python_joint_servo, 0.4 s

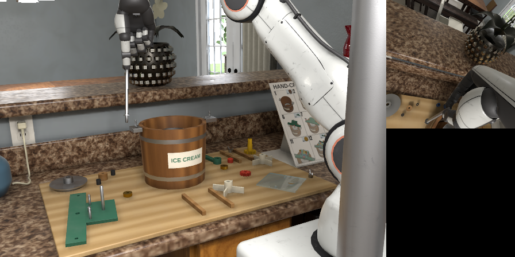R joints -18 36 40 -43 101 8, 741 202 359, -20 14 -97, 91 -35 -24, 0, tips 21 56 176, 23 80 177, 9 64 89, -14 60 79, -31 60 72. Torso joints 572. Base. Camera -346 516 430, 88 -42 -24, -44 -90 -3
arm.servo_j([-0.307, 0.636, 0.695, -0.753, 1.759, 0.140])
arm.gripper.move(0.000)
arm.move_thumb(0.021, 0.056, 0.176)
arm.move_index(0.023, 0.080, 0.177)
arm.move_middle(0.009, 0.064, 0.089)
arm.move_ring(-0.014, 0.060, 0.079)
arm.move_little(-0.031, 0.060, 0.072)
torso.move(0.572)
base.move(0.000, 0.000, 0.000)

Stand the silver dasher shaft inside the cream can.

arm.servo_j([-0.268, 0.346, 1.093, -0.725, 1.527, 0.208])
arm.move_thumb(0.023, 0.066, 0.173)
arm.move_index(0.025, 0.070, 0.174)
arm.move_middle(0.009, 0.063, 0.089)
arm.move_ring(-0.014, 0.061, 0.079)
arm.move_little(-0.030, 0.059, 0.072)
